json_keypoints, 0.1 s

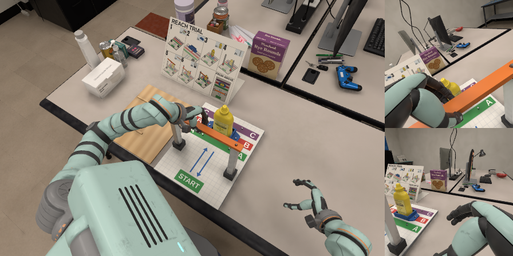R 406 -260 234, 7 69 -72, 99 -10 0, 68, tips 13 -1 104, 18 79 105, 4 80 106. L 473 77 282, -3 -35 -94, -99 11 0, 19, tips 13 -23 104, 17 -55 105, 4 -55 105. Base. Camera 97 -126 975, 44 28 -85, 46 -89 -6
{"right": {"points": [396.7, -343.0, 319.6, 361.5, -255.5, 233.3, 449.5, -264.4, 233.7], "thumb": [12.7, -1.4, 104.2], "index": [18.0, 79.4, 105.4], "middle": [3.6, 79.8, 105.7]}, "left": {"points": [477.4, 118.8, 394.5, 454.0, 79.2, 281.9, 492.7, 75.0, 282.1], "thumb": [12.8, -23.2, 104.0], "index": [17.2, -54.5, 105.3], "middle": [3.6, -55.0, 104.8]}, "base": [0.0, 0.0, 0.000]}

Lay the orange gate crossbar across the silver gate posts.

{"right": {"points": [396.6, -342.8, 319.8, 361.4, -255.5, 233.3, 449.6, -264.4, 233.7], "thumb": [12.8, -2.2, 104.1], "middle": [3.7, 79.9, 105.7]}, "left": {"points": [477.8, 118.4, 389.6, 461.7, 78.2, 277.1, 485.7, 75.6, 277.1], "thumb": [14.0, -38.6, 99.3], "index": [16.9, -43.7, 102.0], "middle": [3.7, -49.5, 102.9]}, "base": [0.0, -0.1, 0.000]}
